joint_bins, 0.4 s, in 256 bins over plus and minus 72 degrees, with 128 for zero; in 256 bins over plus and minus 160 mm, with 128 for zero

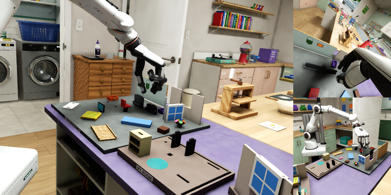R joints -59 25 85 -51 52 49, 495 564 132, 5 0 -100, 95 31 5, 22, tips 21 45 177, 34 88 178, 9 88 178, -14 57 94, -30 56 85. Torso joints 403. Base. Camera 473 -488 378, 2 97 -26, 100 1 10

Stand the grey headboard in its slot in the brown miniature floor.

123 139 112 146 119 100 40 128 128 128 128 128 128 128 128 128 128 128 128 128 128 128 128 128 128 128
